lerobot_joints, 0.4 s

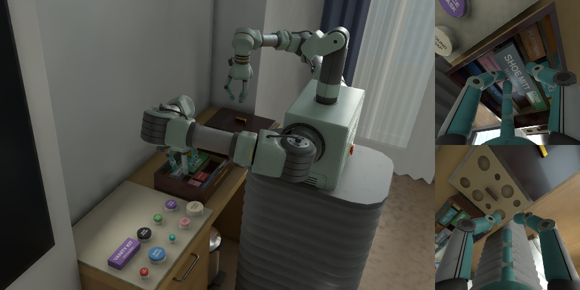R joints 108 64 -95 115 -119 119 -9, 420 -338 227, 0 0 -100, -94 -34 0, 26, tips 0 -21 147, 18 10 147, -18 10 147. L joints 96 15 -108 96 125 -88 -76, 461 26 83, -9 0 -100, 100 0 -9, 28, tips 0 43 147, 10 -6 147, -10 -6 147. Torso joints 362. Base. Camera -150 1165 985, 34 -78 -52, -90 -42 5
{"right_j1.pos": 107.9, "right_j2.pos": 64.2, "right_j3.pos": -95.2, "right_j4.pos": 115.2, "right_j5.pos": -118.8, "right_j6.pos": 118.6, "right_j7.pos": -8.8, "right_grip.pos": 18, "right_thumb_x.pos": 0.0, "right_thumb_y.pos": -21.3, "right_thumb_z.pos": 146.7, "right_index_x.pos": 18.1, "right_index_y.pos": 10.3, "right_index_z.pos": 146.8, "right_middle_x.pos": -18.0, "right_middle_y.pos": 10.3, "right_middle_z.pos": 146.8, "left_j1.pos": 95.5, "left_j2.pos": 15.2, "left_j3.pos": -107.8, "left_j4.pos": 95.9, "left_j5.pos": 124.9, "left_j6.pos": -88.0, "left_j7.pos": -76.5, "left_grip.pos": 20, "left_thumb_x.pos": 0.0, "left_thumb_y.pos": 43.1, "left_thumb_z.pos": 146.8, "left_index_x.pos": 10.2, "left_index_y.pos": -6.1, "left_index_z.pos": 147.1, "left_middle_x.pos": -10.1, "left_middle_y.pos": -6.0, "left_middle_z.pos": 146.7, "t1.pos": 361.8, "forward.pos": 0.0, "left.pos": 0.0, "turn_left.pos": 0.0}

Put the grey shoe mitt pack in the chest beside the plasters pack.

{"right_j1.pos": 107.9, "right_j2.pos": 64.3, "right_j3.pos": -95.2, "right_j4.pos": 115.2, "right_j5.pos": -118.8, "right_j6.pos": 118.7, "right_j7.pos": -8.9, "right_grip.pos": 18, "right_thumb_x.pos": 0.0, "right_thumb_y.pos": -21.8, "right_thumb_z.pos": 146.9, "right_index_x.pos": 18.4, "right_index_y.pos": 10.3, "right_index_z.pos": 146.9, "right_middle_x.pos": -18.4, "right_middle_y.pos": 10.4, "right_middle_z.pos": 146.9, "left_j1.pos": 92.6, "left_j2.pos": 15.0, "left_j3.pos": -108.4, "left_j4.pos": 95.3, "left_j5.pos": 121.2, "left_j6.pos": -86.3, "left_j7.pos": -76.8, "left_grip.pos": 18, "left_thumb_x.pos": 0.0, "left_thumb_y.pos": 40.8, "left_thumb_z.pos": 146.8, "left_index_x.pos": 10.3, "left_index_y.pos": -5.0, "left_index_z.pos": 146.0, "left_middle_x.pos": -10.0, "left_middle_y.pos": -4.4, "left_middle_z.pos": 146.4, "t1.pos": 361.8, "forward.pos": 0.0, "left.pos": 0.0, "turn_left.pos": 0.0}
